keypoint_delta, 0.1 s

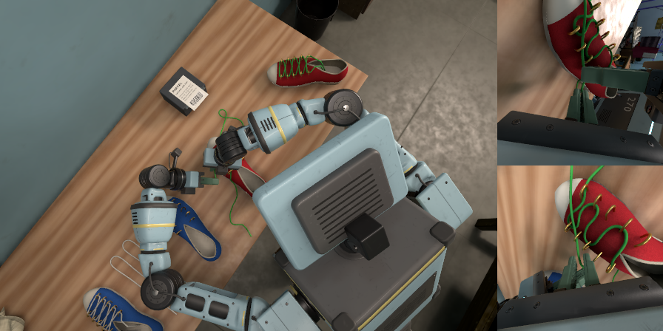R -96 1092 198, -28 95 -11, 96 28 -5, 14. L -102 1103 155, 77 64 3, 64 -76 -9, 3. Base. Camera 1175, 1 98 19, 100 -1 0

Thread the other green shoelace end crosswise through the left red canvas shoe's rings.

R498504500500500500500500500 L500500500497503501503497500 B500500500
